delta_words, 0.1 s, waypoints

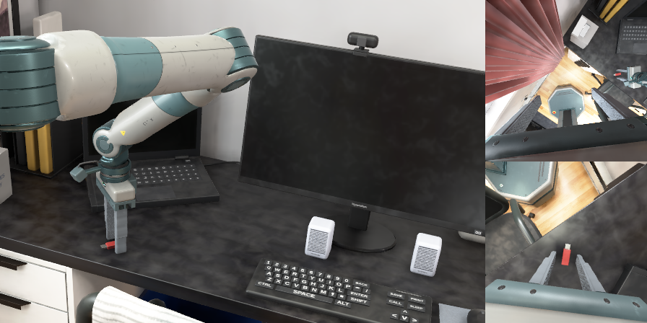R -230 837 1238, 0 100 0, -48 0 88, 51. L -619 391 1106, 0 100 0, 90 0 44, 128. Camera 851, 3 44 90, 100 -7 0

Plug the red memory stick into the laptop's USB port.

R right 0 tipaway 0 close 51 L right 0 tipaway 0
